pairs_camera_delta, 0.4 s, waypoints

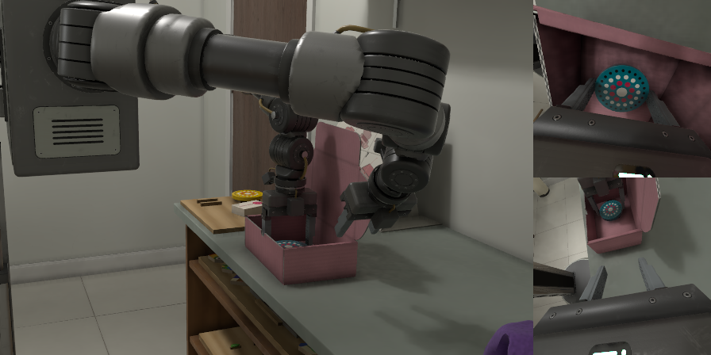R 160 88 1109, -25 54 80, 94 -5 32, 56. L 48 147 1383, -2 98 22, 94 -5 33, 88. Camera 1264, 2 -98 -22

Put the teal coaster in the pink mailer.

R: position x=-1 y=+0 z=-1 rotation rx=+0.1 ry=+0.0 rz=+0.0 | L: position x=+0 y=+4 z=+1 rotation rx=+0.1 ry=+0.1 rz=-0.1 grip=+14
